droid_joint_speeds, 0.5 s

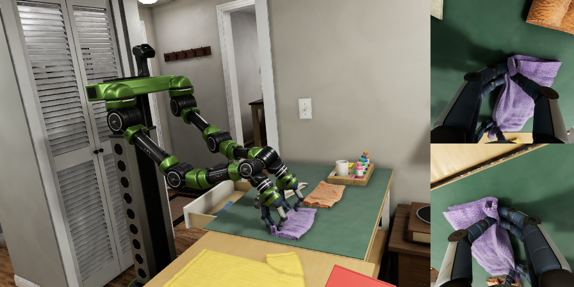R joints -2 41 63 -11 -61 -165, 778 -208 838, 8 -1 -100, -98 20 -8, 1, tips 0 -18 144, 12 -1 145, -12 2 146. L joints -24 56 35 -26 -55 -142, 779 -39 839, 7 1 -100, 99 11 7, 3, tips 0 21 144, 12 1 145, -12 0 145. Torso joints 516. Base. Camera 1272 -1256 1437, -55 81 -22, 83 54 -12

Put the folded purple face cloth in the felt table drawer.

[0.00, 0.08, 0.08, 0.02, -0.16, -0.04, 1.00, 0.000, 0.000, 0.000, 0.000, 0.000, 0.000, 0.000, 0.000, 0.000, 0.01, 0.05, 0.13, 0.05, -0.16, -0.10, 1.00, 0.000, 0.000, 0.000, 0.000, 0.000, 0.000, 0.000, 0.000, 0.000, 0.000, 0.000, 0.000, 0.000]
